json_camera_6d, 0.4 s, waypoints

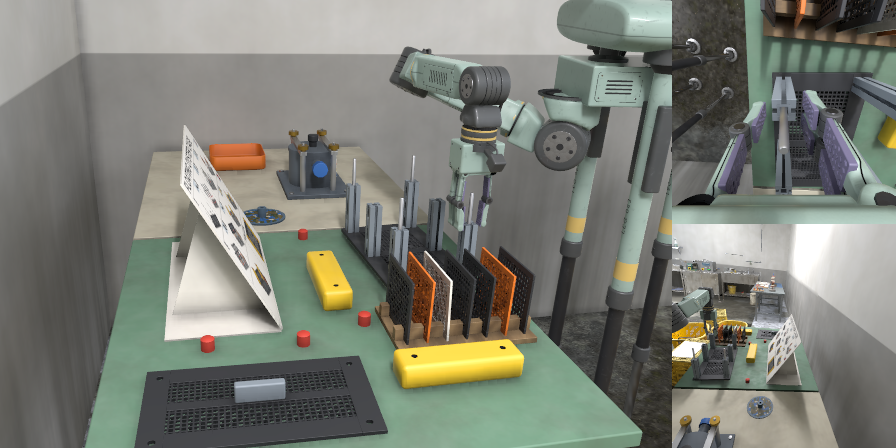R 252 -13 1204, -3 93 36, -96 7 -27, 40. Base. Camera 549, 2 -94 -35
{"arm": {"position": [0.252, -0.013, 1.204], "rotation": [0.277, 0.351, -0.894, -0.960, 0.068, -0.271], "gripper": 0.040}, "base": [0.000, 0.000, 0.000]}

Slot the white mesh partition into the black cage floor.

{"arm": {"position": [0.249, -0.085, 1.166], "rotation": [0.268, 0.358, -0.895, -0.963, 0.068, -0.261], "gripper": 0.020}, "base": [0.000, 0.000, 0.000]}
